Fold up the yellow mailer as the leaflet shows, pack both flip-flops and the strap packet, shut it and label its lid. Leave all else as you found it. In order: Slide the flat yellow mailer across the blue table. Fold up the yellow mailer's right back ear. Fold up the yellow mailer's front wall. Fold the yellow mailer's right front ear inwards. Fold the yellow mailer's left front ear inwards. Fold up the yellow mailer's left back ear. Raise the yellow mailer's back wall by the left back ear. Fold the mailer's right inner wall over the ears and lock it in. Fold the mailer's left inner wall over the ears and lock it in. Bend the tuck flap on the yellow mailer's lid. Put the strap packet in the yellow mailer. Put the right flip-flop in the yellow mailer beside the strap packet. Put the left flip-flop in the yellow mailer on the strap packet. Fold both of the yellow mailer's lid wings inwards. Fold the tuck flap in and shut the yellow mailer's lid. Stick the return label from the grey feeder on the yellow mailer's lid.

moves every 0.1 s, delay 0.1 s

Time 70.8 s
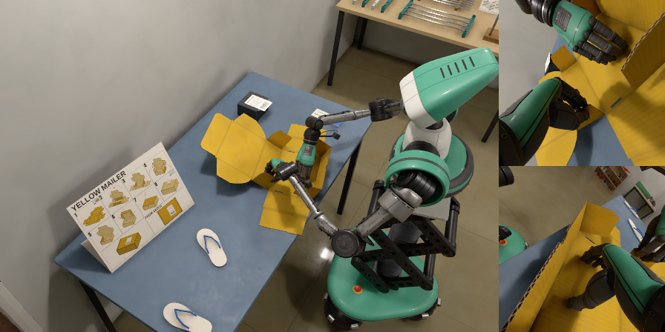C548 R564866567499600499471499404080t514500625i521594625m505596625r488595622l472596606e645825623 L527851544451587513473499404000t515460624i522448625m504447625r487448622l471448610e588824447

Rm499506501 L515508502503495510500t503471486l503504499
R501510501t497502500 L517510506501491502500
R500499502 L517513509500488495500
R500484502m499505501 L516516510499487491500
R499468501t501499500e493488507 L513518509499486488500t506469485i498511495m500506497
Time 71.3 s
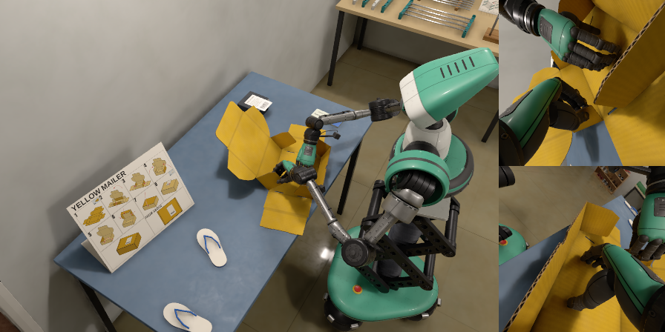C548 R565865568500600499471499404080t512502625i521594625m504600626r488595622l472596606e645825624 L535854546443581508485500401000t513461624i522449624m504448625r487448621l473447610e595830447

R500460500t503498500m500495499 L510520508499486486500
R501460500m501494499 L506520508500486485500
R503461501t502498500 L504520507500488486500t509471486i499515494l499504498
R511462499m500498500l501498501 L502517505500492490500
R520466496 L501516502i498519492l498501500
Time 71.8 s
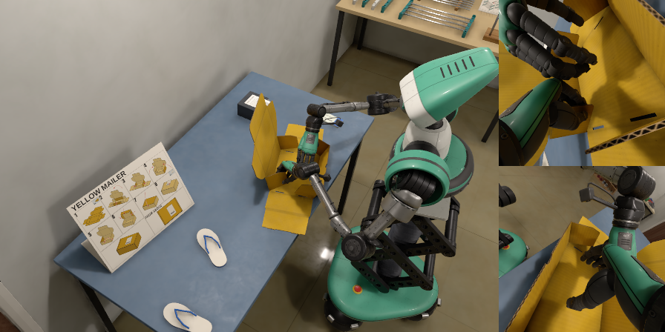C548 R566845568499600499472499404080t514500625i521594625m504595625r488595622l473595607e642818628 L539861550460592497507500400000t514458623i522444626m504448625r487450621l473451609e597834456

R533479494l500501500 L501514500t505474487i496521490r501502499l500499501
R542493495 L501513500
R547501497 L500511500i495522489r500500501
R546504499
R530504500
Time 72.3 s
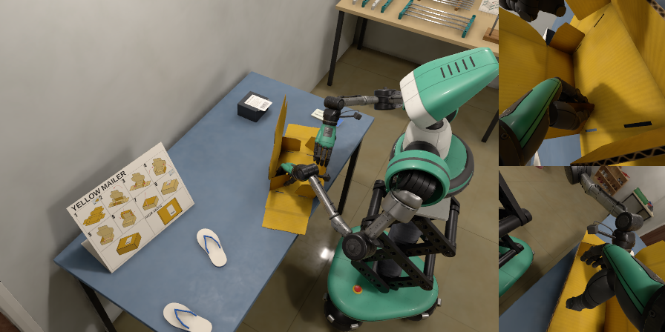C548 R589838566499600500472499404080t515499625i521594625m504595625r488595622l473595607e657817635 L539864550461592498509501400000t516458623i522444626m504449624r488451621l473451609e597835456

R511502500500500499500 Li497521490r500502499
hold
hold
L500510500
R499500501499500500500t500501500i500498500m500498500r500499500l500498501
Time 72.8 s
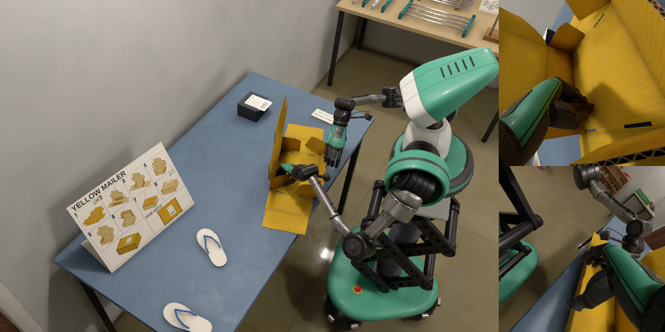C548 R592838565500600500472500404080t515499625i521594625m504595625r488595622l473595607e659817636 L539864550461592498509501400000t517458623i524444626m504449624r488452621l473451609e597835456

R498501504495503502500t500507500i500492500m500492500r500493500l500493502 Lt503474488i495522490
R496502507490507504500t500511500i500488500m500488500r500489500l500488502
R496503509486508506500t500510500i500488500m500488500r500489500l500489501
R496504509485507506500t500510500i500488500m500488500r500488500l499489500
R496505509485506506500t500510500i500489500m500489500r500488500l499496500
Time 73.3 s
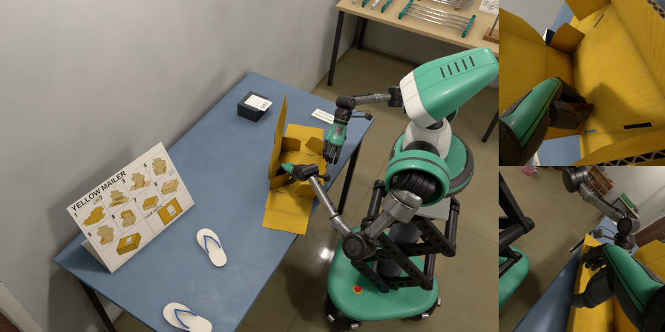C548 R591839568492599485464483408056t515510625i521581626m504581626r488583622l473581609e672817638 L539864550461592498509501400000t516457623i521444626m504448624r488452621l473451609e597835456

R496506509484505506500t500509500i500495500m500495500r500495500l500496500
R497507510484503506500t500500499i500498500r500496500l500497500
R498508510484500506500t501509498i500493499m500495499
R498510510484499507500t500503500i500499500m500498500
R498511510484499507500t500506499i500497499m500498499 Lt503476488i498523489r501502499
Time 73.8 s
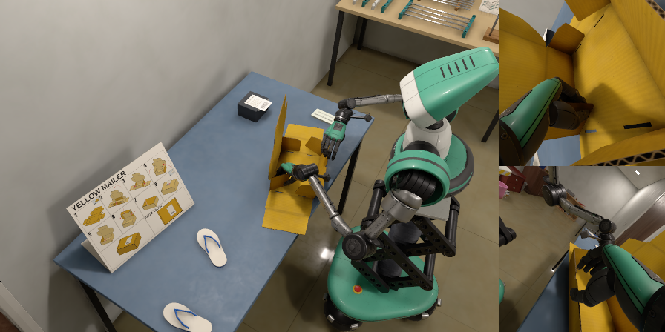C548 R589842572481589458463453420034t515521624i521570625m504572625r488573622l472575609e684819635 L539864550461592498509501400000t516457623i521443626m504448625r488452621l473451609e597835456

R498510510485498507500t500499501i500502500m500501500
R496509511485497507500i500502500
R491508514486498506500
R485505516488498505500
R481503516491497504500
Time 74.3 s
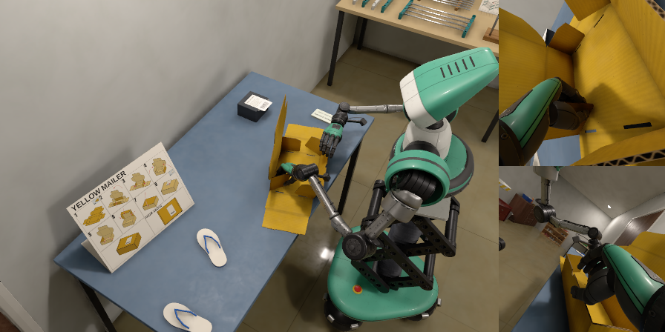C548 R586846577473571435472429435035t516522625i521572625m504572625r488573622l472575609e684828627 L539864550461592498509501400000t516457623i521444626m504448624r488452620l473451609e597835456

R481501515494497503500t499500500
R490501513
R500501511
R506500510e506495506
R508500510e508495506
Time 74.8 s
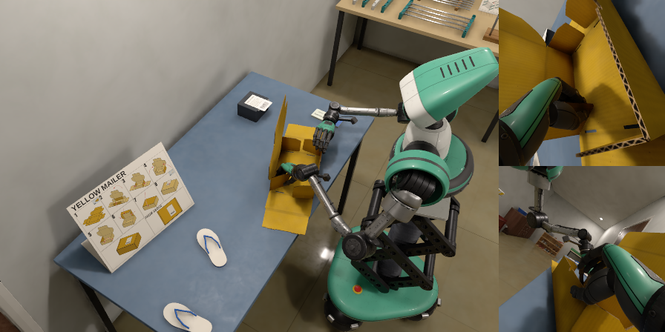C548 R582846584472564429477423440035t515522625i521572625m504572625r488573622l472575609e679830626 L539864550461592498509501400000t516457623i521444626m504448624r488452620l473451609e597835456

R511499514500502500500e514494505
R515497519500504500500e520491505
R513495527500504499500e517489507
R507495534501504499500e509489508
R500494541502504499500e501490510
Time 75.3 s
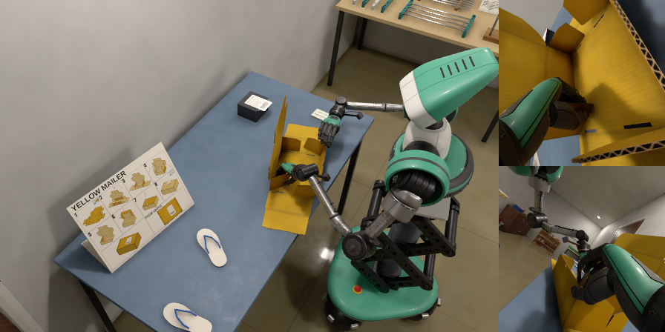C548 R588844594469565431474424441035t515522625i521572625m504572625r488573622l472575609e687825630 L539864550461592498509501400000t516457623i521444626m504448624r488452620l473451609e597835456

R496493546503504498500e496489512 Lt503477489i498523489m501505498
R493494550503504498500e490489513
R489495552503505498500
R485500553503506498500
R481504551502507498500
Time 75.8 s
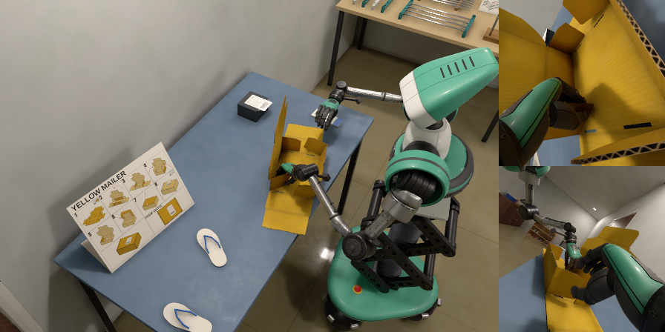C548 R584841623464569437466428440035t515522625i521572625m504572625r488573622l472575609e680820635 L539864550461592498509501400000t516458623i521444626m504448625r488452620l473451609e597835456

R478510548501508499500
R476515545501508499500
R479523535502507500500
R484529524502505500500
R491533511
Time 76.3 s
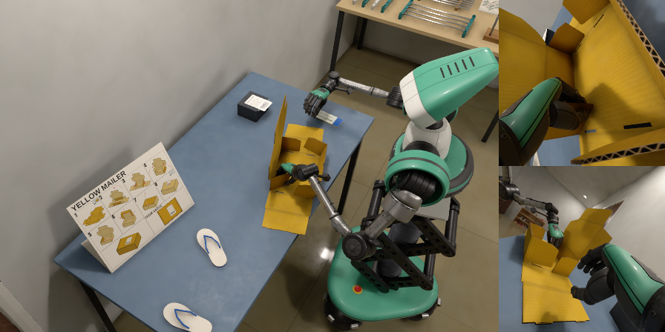C548 R574849643457570443459429444035t515522625i521572625m504572625r488573622l472575609e663819635 L539864550461592498509501400000t516458623i521444626m504448625r488452620l473451609e597835456

R496532502
R498523499 Lt503477490i498524488m500505498
hold
hold
hold
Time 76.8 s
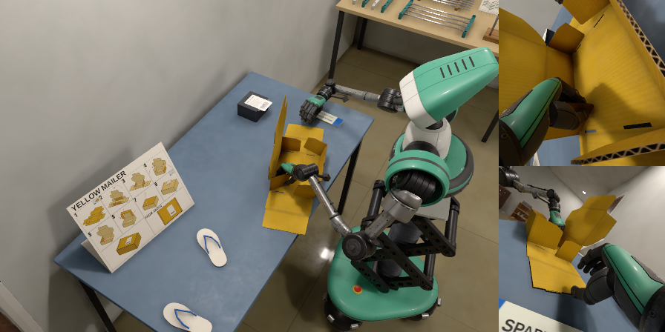C548 R572860644457571444458429443035t515522625i521572625m504572625r488573622l472575609e657820633 L539864550461592498509501400000t515458623i521444626m504449625r488452620l473451609e597835456

R500507500
R500513499500501499500
R498511496
R498505494
R498503492
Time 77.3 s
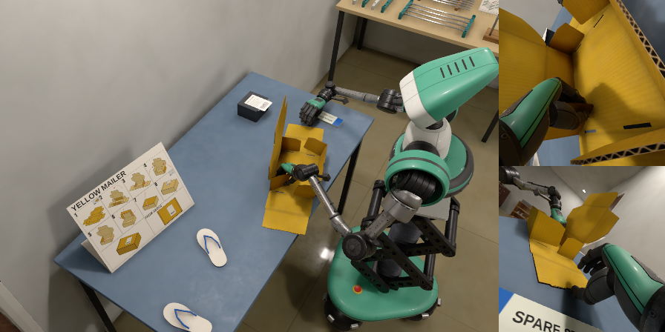C548 R572863643457571444457430444034t514523624i521572625m504572625r488573622l472575609e657821632 L539864550461592498509501400000t515458623i521444626m504449625r488452620l473451609e597835456

R498503491t501498500
hold
R497503494
R497498495t505500500e502499501
R497492495e505499503
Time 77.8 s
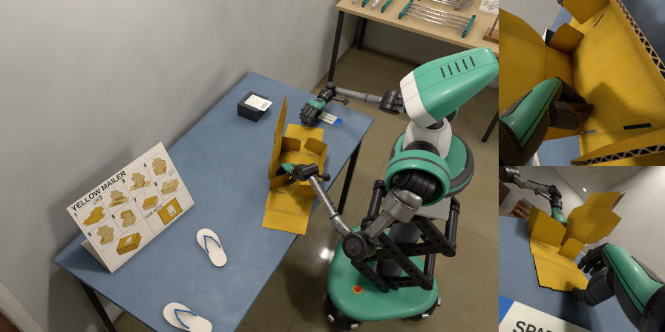C548 R572862642457572445456430443037t512520624i521572625m504572625r488573622l472575609e659821633 L539864550461592497509501400000t515458624i521444626m504449625r488452620l473451609e597835456

R497485494498499501500t506504500e507499503
R497479493498498501500t505507500
R496475489499495500500t505510500
R496474484499494500500t505512500
R494475479499493500500t505514499
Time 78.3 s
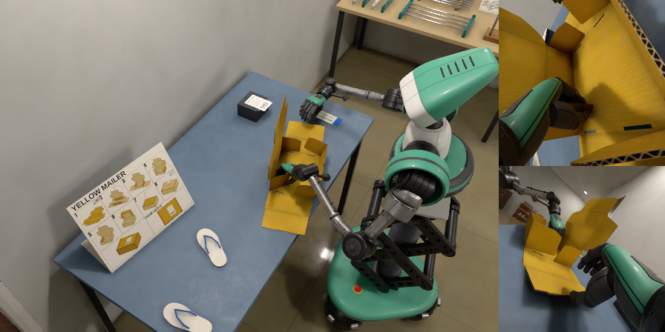C548 R572853639459572443459430441043t514513625i521572625m504572625r488573622l472575609e663820635 L539864550461592497509501400000t515458624i521444626m504449625r488453620l473451609e597835456

R493479475499493500500t505516499
R492486470498492500500t505516498
R491494466498492500500t504513498
R490501467498492500500
R491507468499493500500t501499501
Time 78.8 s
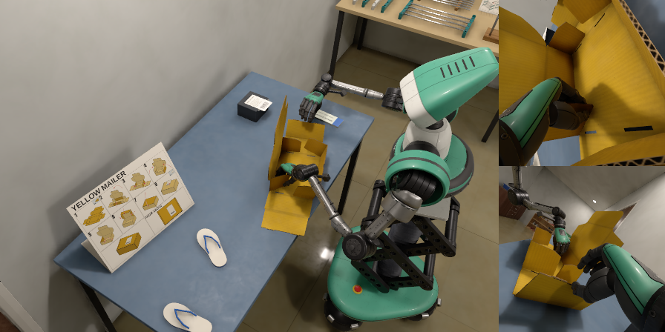C548 R568844624468571438468430436024t518533622i521572625m504572625r488573622l472575609e660821633 L539864550461592497509501400000t515458624i521445626m504449625r489453620l473451609e597835456

R492511469499495500500t500495502
R493512470499496500500t499493502e497507493
R493513472t499493501
R493513477t499493501
R496509486t498494500
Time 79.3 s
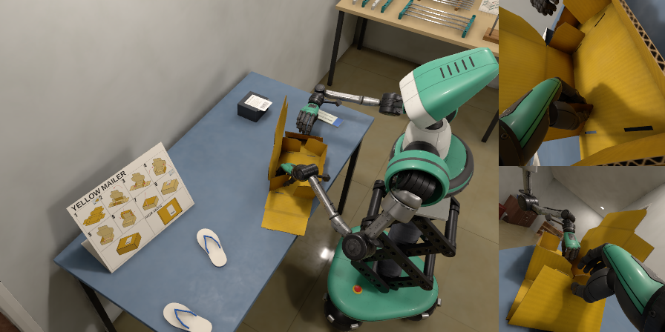C548 R565849610472571435472430435031t517526624i521572625m504572625r488573622l472575609e658825629 L539864550461592497509501400000t515459624i521445626m504449625r489453620l473451609e597835456

Rt498495500
Rt498496500
R499501501 Li499524488m501503499
R499501502500499500500t499501500i500498500m500498500r500497500l500498500
R498496509501495500500t499504500i500496500m500495500r500494500l500495500
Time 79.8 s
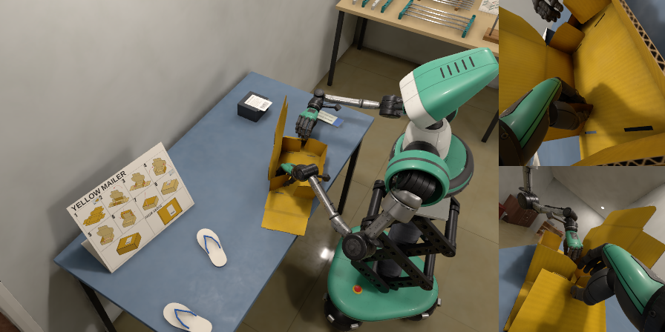C548 R565851608472571435472429435035t516522624i521572625m504571625r488572622l472574609e658825629 L539864550461592497509501400000t515458624i519445626m504448625r489453620l473451609e597835456

R497492517502490499500t499505500l500495500
R499492521507491498500i500496500m500495500r500494500l500495500
R502496520511495497500t500504500i500496500m500495500r500494500l500495500
R503500514511497496500t500504500i500496500m500495500r500494500l500495500
R502502509510497497500t500504500i500496500m500495500r500494500l500495500
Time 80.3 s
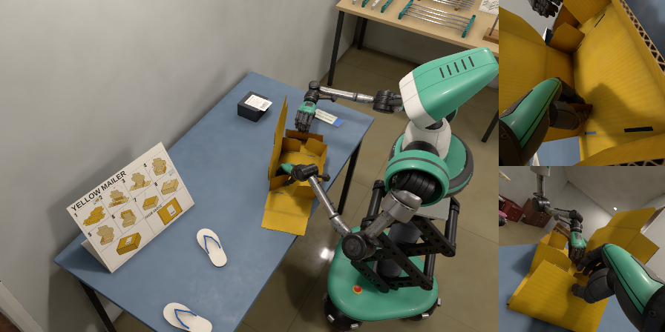C548 R566848617482579441478438425022t515528624i521566625m504564625r488563622l472567609e651819632 L539864550461592497509501400000t514458624i519445626m505448625r489453620l473451609e597835456

R501502506509497497500t500498500i500496500m500495500r500494500l500494500
R501502506510498497500i500496500m500495500r500494500l500494500
R501504507513499496500i500496500m500495500r500494500l500494500 Lt505477490m500504498r500501499
R501506507516499496500i500496500m500495500r500494499l500494500
R500506506518500496500i500496500m500495500l500494500
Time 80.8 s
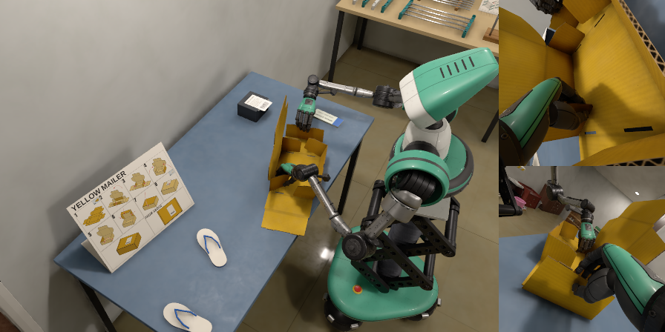C548 R567851621490591461477459411016t515526624i521559625m504555625r488553622l472557609e651815635 L539864550461592497509501400000t515458624i519445626m504448625r488453620l473451609e597835456

R500505504518501496500i500496500m500495500r500498500
R500504502514504496500i500495500e508493507
R500503502509507497500i500495500e510494507
R500503502506508497500t500503500
R501502501506508498500t501511498i500497498m500498499
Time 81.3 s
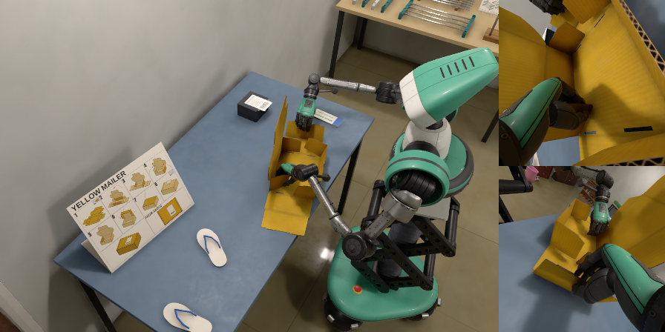C548 R567853624494598482469481407010t515526624i521553625m504551625r488551622l472553609e655812638 L539864550461592497509501400000t515458624i519445626m504448625r488453620l473451609e597835456

R499495499505505498500t502520495i499493497m500496498
R498487496504501498500t503527491i499489495m501493497r500496500l500496500
R497481492504499499500t503525490i499490495m501492496r501495497l501497499
R496478489504499499500t503525490i499491496m501490496r501493497
R495477486504499498500l501496499 Li500524488r499500500
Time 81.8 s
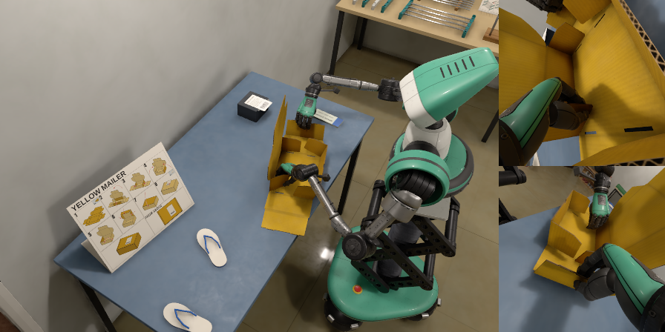C548 R567847622496600492465491407000t515534623i521546623m504548625r487550622l472552610e655810640 L539864550461592497509501400000t515458624i519445626m504448625r488453620l473451609e597835456

R494477482504498498500r501495498l501497499
R493479479504498498500t503526489
R493482478504498498500r501495498l501497499
R493485478505497499500
R493489479504497499500
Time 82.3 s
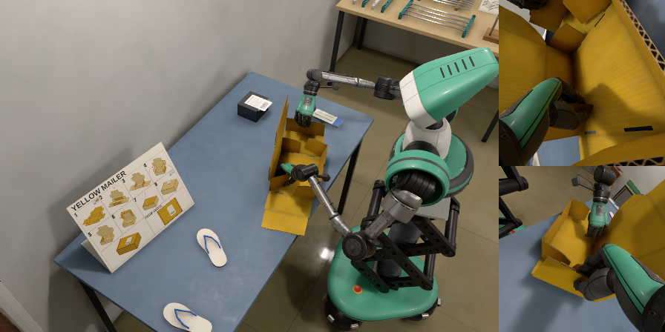C548 R565836612500600501470501405000t515533624i520546623m504546625r488548622l472551610e649807639 L539864550461592497509501400000t515459624i521445626m504449625r487452620l473451609e597835456

R494495483502499499500i500493497m501494497
Ri500494497m500496497r500498499 Lt504471485i499517492m500506496r501501500
hold
Ri499493496m500495496r500497499
Rt503530488m501495497
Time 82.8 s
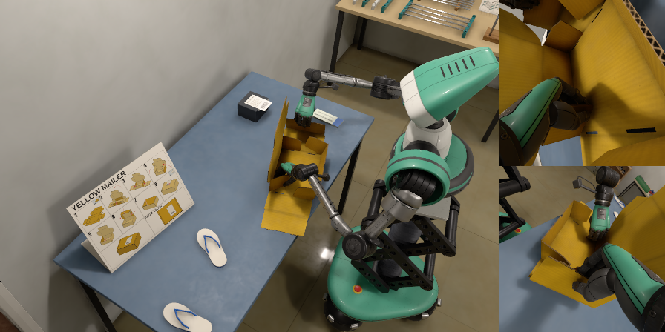C548 R564834609501600504470504405000t516531624i521544622m504545624r487547621l473550609e646806638 L538863550461592497510501400000t517460624i525446625m504451623r488453620l473451609e597835456

Rr501497499
R497502495
R498504500497500501500
R500507505496501502500 L502510501499501498500
R501509510496502502500 L501505501499501499500
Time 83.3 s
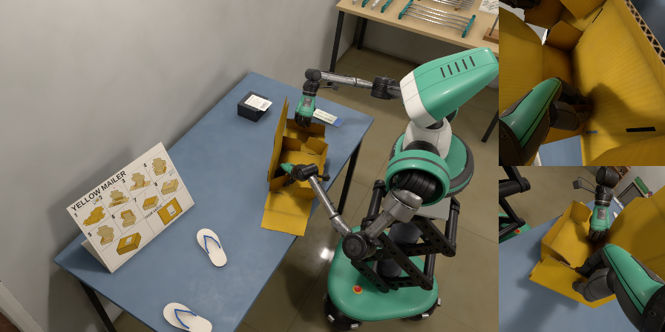C548 R565836610501600502470502405000t516531624i520545622m504545624r488547622l473550610e648807639 L538864549461592497510501400000t517460624i525446625m504451623r488453620l473451609e597835456

R502507512496503502500t502529489r501496498 L499499502499500500500
R501504509i500492496m500493496l501497499 L499498502500500500500
Ri500491496
R499498496500501500500 Lt501472486i494516493m501507496r500503499
R498496491501500499500
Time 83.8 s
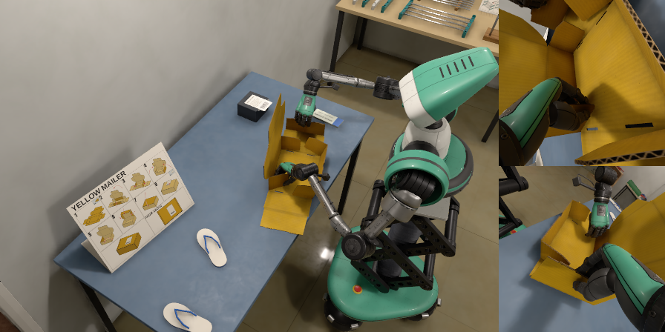C548 R565837612499600499468499405000t515532624i522545623m503546624r488547622l473551610e650808639 L538863550460592497510501401000t517459623i524445625m504449624r488451621l473451609e597835456

R497496489502499499500
R497496489502499500500 Lt502473487i498518492r501505498
R497496490502499500500 L500501500
R497496490502500500500
R498497493501500500500
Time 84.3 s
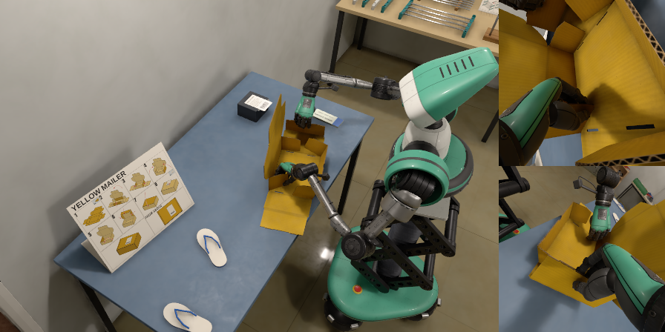C548 R564835607501600503471503404000t516532624i523545623m503546624r488547622l473550610e647807638 L538863550461592497510501400000t517459624i526445626m505449624r488453621l473451609e597835456

Rt503528489i497491494m502493495 Li494516493
hold
hold
Lt502474488i499519492r501505498
Ri501491496m502492495l502497499
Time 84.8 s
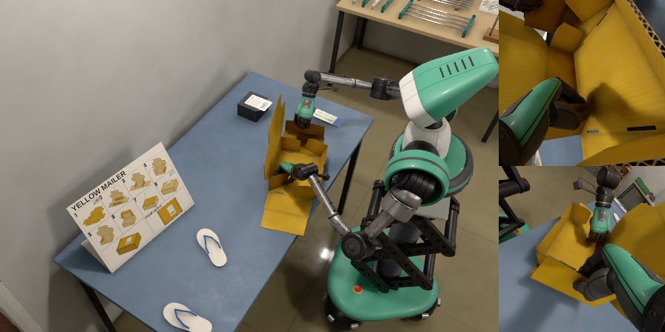C548 R564835607501600503471503404000t515532624i519545622m503546624r488547622l472550610e646807638 L538863550461592497510501400000t517458623i522444626m504448624r488453621l473451609e597835456

R499501500t502520493i501493497m502493496r500497498l501498499
Rt501507498i500498499m500498499r500499499l500499500 Lt500472486i494516493r501502499
Rt500499500i499500500m497500500r500501500l500501500
R500500500t500499500i499501500m499501500r500501500l500502500
Rt500499500i500502500m499502500r500502500 Lt501473487i498518492r501504498
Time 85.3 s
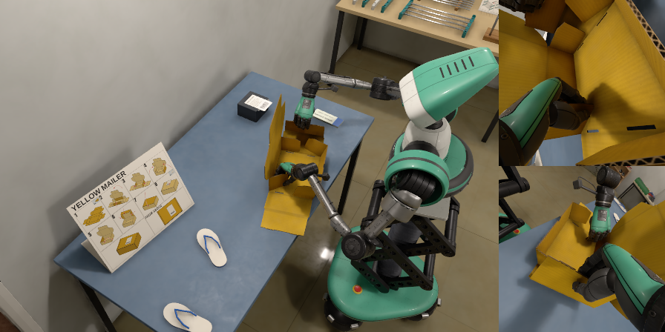C548 R564835607501600503471503404002t515529624i519546623m502547625r487548622l473552610e646807638 L538863550461592497510501400000t517458623i521445626m504449624r488453621l473451609e597835456

Rt500499499i500503499m500503499r500503500l500502500
Rt500496500i499508501m499507501r500505500l499507500
Rt500492500i500515502m498516501r500519502l499516500 Li496517492r500504497
Rt500486499i501517502m499518501r500520500l499518500
Rt500481499i502518502m500522501r499524500l499518500
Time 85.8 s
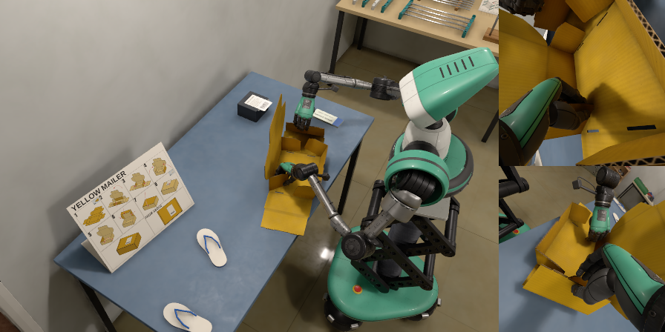C548 R564835607500600503471503404033t515517624i519564624m501565625r487568622l472570610e646807638 L538863550461592497509501400000t517458623i519445626m504449624r487453621l473451609e597835456

Rt500481499i501522501m502518500r500514499l500517500 Lt500474488i500518492m500508496
Rt500485500i501522501m501519500r500514500l500518499
Rt500493501m502514500r501512499l501513498 Li502519491
Rt500500501
R499498502499501500500t500504501
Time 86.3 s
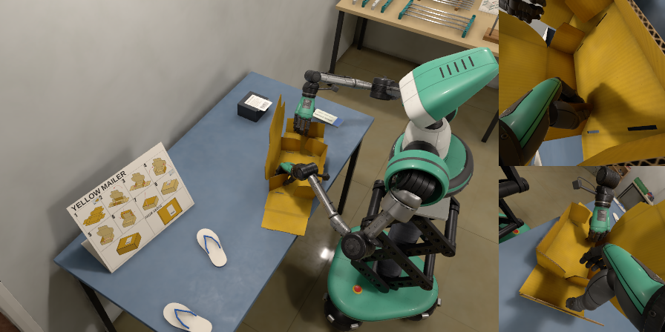C548 R564835607500600503471503404073t515500624i521588626m503589626r487588622l472591609e646807638 L538863550461592497510501400000t518458624i523445626m504449624r487453620l473451609e597835456

R497490511494505502500t500504500 Lt498474487i497515493m501507496
R495482521489509505500 Li496514494r501503499
R497481531485509506500
R502486537484506506500 Lt497475487i499518492r501504498
R508494543483503507500
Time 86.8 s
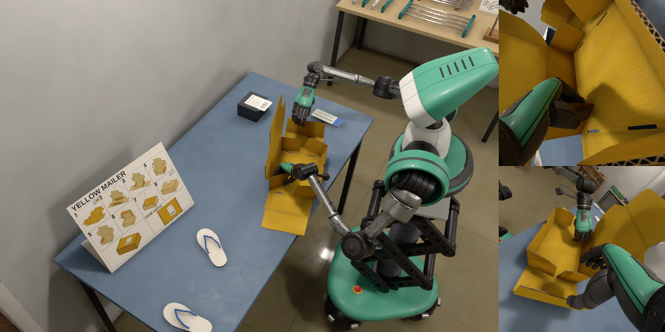C548 R563827620491598480460478411070t515504624i521589626m504589626r487590621l472592608e651807640 L538863550461592497509500400000t517457623i516445625m504448624r487453621l473451609e597835456

R512501548483501507500 Lt498476488i501520491m501509495
R513512550486500506500e506499502 Lt498477489i503522490
R512522547489500505500 L500501500i501520491
R509534536492500504500 L500505500t495474487i497514494m501506496r501503499
R505543521492500504500 L499508500
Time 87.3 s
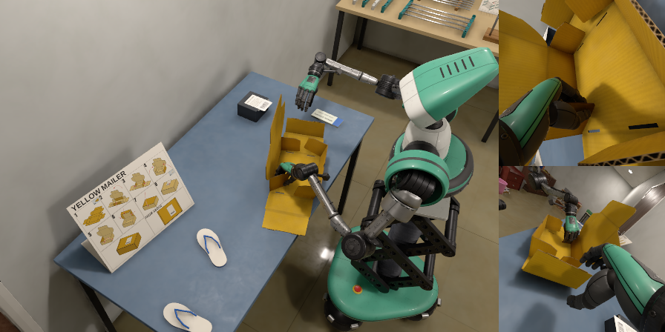C548 R568835641481590460463456418070t515504624i521589626m504589626r488590621l472592608e653808640 L538863550461592497510501400000t518458624i522445626m504450624r488454620l473451609e597835456

R500546505492500503500 L499509500t495475487i498516493
R497544492492500503500 L498511499
R493535480491500504500 Lt494476488i499518492
R492524473489500505500 L499510498i500520491m501508496
R491513470488500506500 Lt494477489i499519492
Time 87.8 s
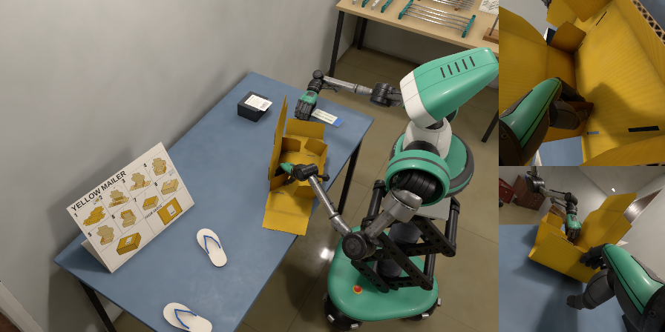C548 R566855635475580445467439428070t515504624i521589626m504589626r488590621l472592608e647815633 L538864550460592498510502400000t518458623i523444626m504450623r488455620l473451609e597835456

R491506470487500506500 L499510498t501473486i497518492m501505498r500501500
R491502470487500506500
R492500472487500506500
R492496474487500506500i500501499 Lr501500500
R493493475488499505500e499509490
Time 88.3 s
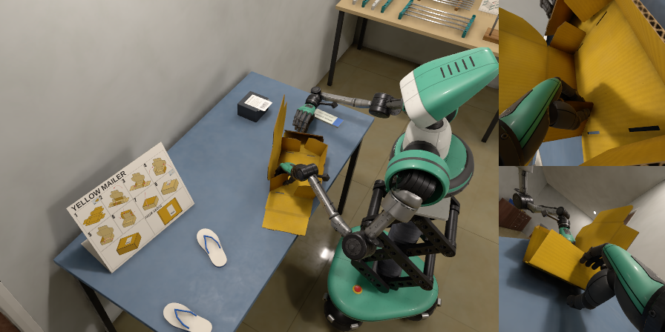C548 R562855620467561428475421445070t515504624i521588626m504589626r488590621l472592608e647823626 L538864551460592498509502400000t519456623i519444626m505449624r488454621l473451609e597835456

R493490476491498504500e501507493
R493488478495497502500i501501500 Lr500502499
R493488478498495500500
R493488478500493499500
R493490478504492499500t500502500
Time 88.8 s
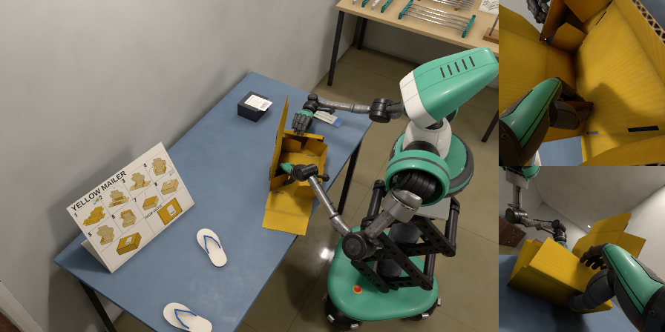C548 R560848608471553421481415450073t515502624i522590625m504590626r488590621l472592608e646826623 L538864550460592498509502400000t519456623i519444626m505449624r488454621l473451609e597835456

R493493478507493498500t500503500i499499500m501499499
R495497485t500504500
Rt500505501
hold
Rt500505501m499500501
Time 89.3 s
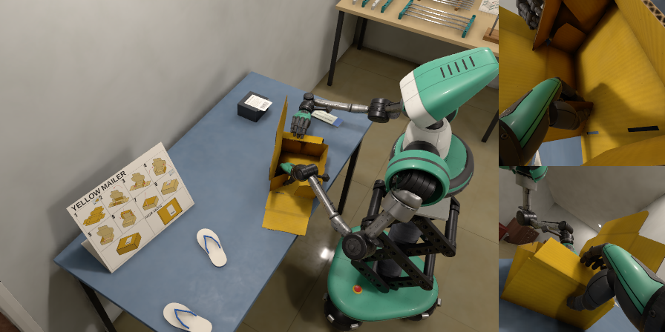C548 R559847602476559423483419444071t515503624i521589625m505589625r488590621l472592608e645825623 L538864550460592498509502400000t519456623i519444626m505449624r488454621l473451609e597835456

hold
Rt501505500
hold
R499501498500500500500t501502500i500497500m500498499r500498500l500496501
R510503497503502499500t500504500m500499499r500494500l500494501
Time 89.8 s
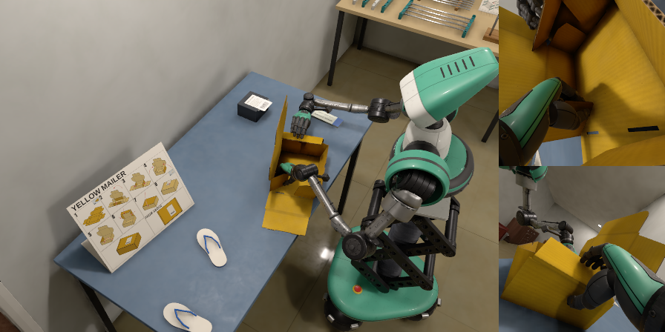C548 R559847602476559423483419444070t515504624i521588625m504589625r488589621l472590609e645825623 L538864550460592498509502400000t519456623i519444626m505449624r488454621l473451609e597835456

R524507495507505498500t501508501i500495501m500498500r500494500
R529507494507508497500t501509500i500495500m500498500r500495500l500497500
R524503495505510498500i500495500m500497500r500497500l500498500e548506507
R519503495503510498500i501494500r500498500l500498500e543502506
R518503495503510498500i501496500e541500503
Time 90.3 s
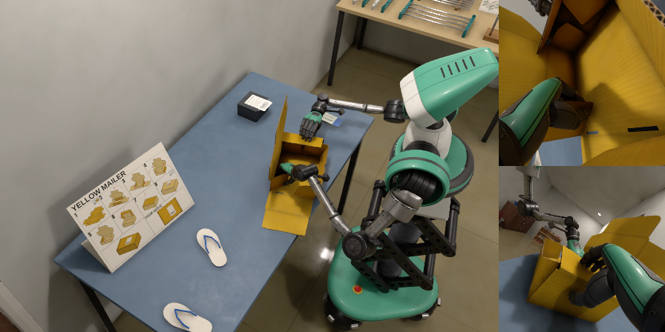C548 R571848600467567434471426439059t515512624i520586625m503587625r488582621l473583609e668829626 L538864550460592498509502400000t519456623i519444626m505449624r488454621l473451609e597835456

R518504495503511498500
R518504495503513498500t501501500
R518504495503514498500
R517504495503514498500t500495500i501499500r500504500l500505500
R515504494502513498500m501497500
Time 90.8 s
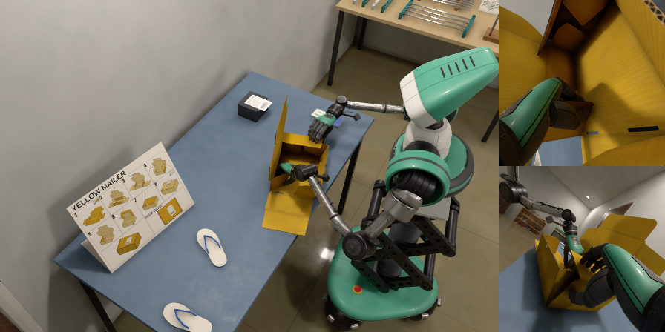C548 R580848598454571446454430445062t515511624i520588625m503588625r488584621l472587609e690828625 L538864550460592498509502400000t519456623i519444626m505449624r488454621l473451609e597835456

R512504493501513499500i501497500
R510503492501513499500t500499500i501496501m501496501
R510503491500513499500m501495500
R506503486501513498500i501495501m501495500e524493492
R500503480502513498500m501495500e517491498
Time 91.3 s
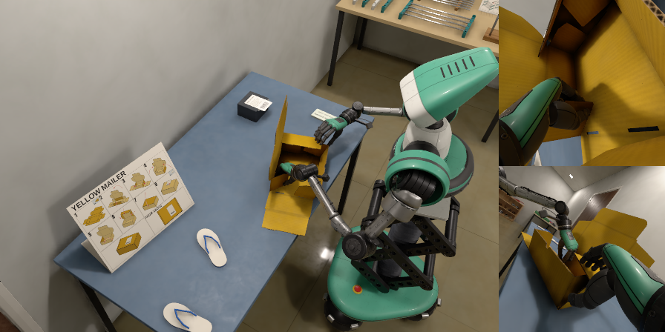C548 R585849593445572458443430457063t515508624i521587626m504587625r488586621l473588609e705825620 L538864550460592498509502400000t519456623i519444626m505449624r488454621l473451609e597835456

R493503481503510497500m501495500
R487503488503505496500i501497500
R482504494504500493500
R480505499506497490500m500499500
R485505502507496489500i501500500
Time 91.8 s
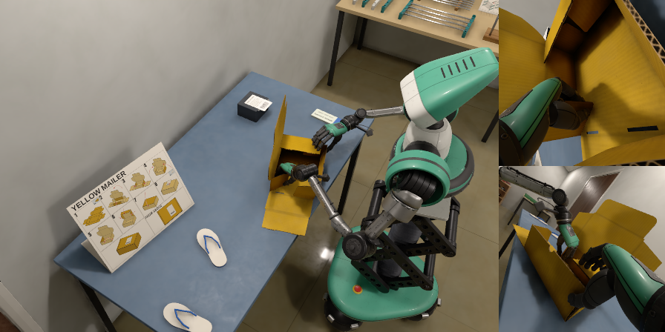C548 R579849587449579466434439457060t516508624i522583626m505583625r488586621l473588609e699819630 L538864550460592498509502400000t519456623i519444626m505449624r488454621l473451609e597835456

R492504501507496491500i500502500m499501500
R496504499506496492500
R497504499506495493500t498500500m499501500
R502505503502493497500m500501500
R509505508497491503500
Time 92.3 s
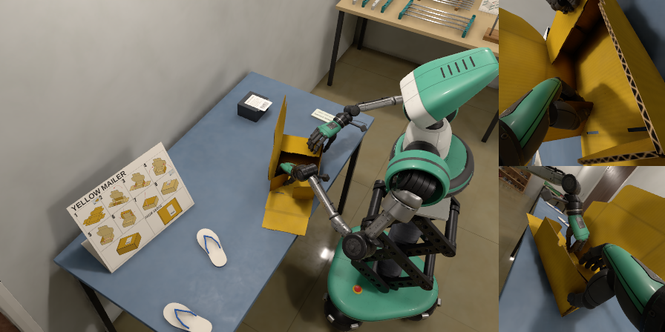C548 R578851588462588470432452445062t516508624i522584626m504586625r488586621l473588609e692815637 L538864550460592498509502400000t519456623i519444626m505449624r488454621l473451609e597835456

R513503516494489506500t498500500
R513502522493486507500t499500500
R505501520494485506500t501500500
R495501513496487503500t501500500i499500499m500497500
R488500509498488501500m500496500
